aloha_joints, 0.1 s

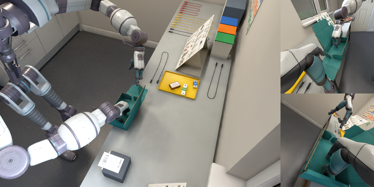R joints 77 33 -89 98 72 -41 -20, 602 66 805, 6 2 -100, 14 99 2, 15, tips 21 33 154, 23 83 155, 9 54 93. L joints 47 70 -46 104 103 -53 -29, 564 334 893, -22 -21 -95, -66 75 -1, 106, tips 22 21 149, 23 -139 149, 6 -70 121. Torso joints 522. Base. Camera 960 -498 1878, -24 57 -79, 93 37 -1
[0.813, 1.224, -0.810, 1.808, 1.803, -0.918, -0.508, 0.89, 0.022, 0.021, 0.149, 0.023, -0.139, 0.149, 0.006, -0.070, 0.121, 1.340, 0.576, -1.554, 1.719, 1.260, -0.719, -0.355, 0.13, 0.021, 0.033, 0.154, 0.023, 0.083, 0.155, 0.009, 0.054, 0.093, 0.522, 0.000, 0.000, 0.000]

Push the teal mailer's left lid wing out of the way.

[0.817, 1.221, -0.809, 1.804, 1.804, -0.922, -0.509, 0.72, 0.022, 0.014, 0.152, 0.021, -0.130, 0.153, 0.009, -0.056, 0.098, 1.322, 0.579, -1.554, 1.701, 1.275, -0.686, -0.392, 0.17, 0.022, 0.029, 0.155, 0.023, 0.084, 0.155, 0.009, 0.055, 0.092, 0.521, 0.000, 0.000, 0.000]
